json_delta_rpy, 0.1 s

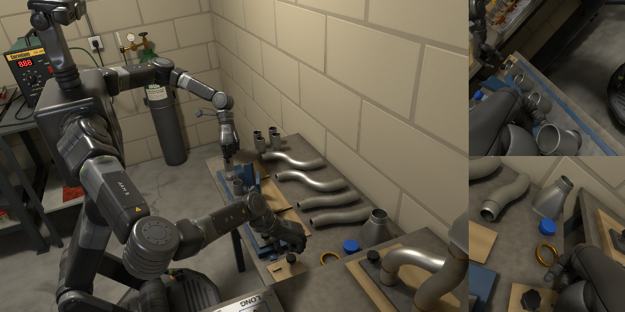R 460 -385 69, 0 0 -100, 96 -26 0, 27, tips 15 18 124, 15 76 126, 7 44 74, -10 40 66, -22 39 60. L 421 98 124, 0 1 -100, 26 97 1, 20, tips 15 -22 124, 15 -69 125, 7 -45 63, -10 -41 57, -22 -42 51. Base. Camera 181 -1060 876, 19 82 -53, 94 -31 -13

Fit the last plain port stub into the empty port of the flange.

{"right": {"position": {"x": -0.1, "y": -0.3, "z": -0.4}}, "left": {"position": {"x": -0.4, "y": -3.1, "z": -1.1}, "grip": 0.04}}
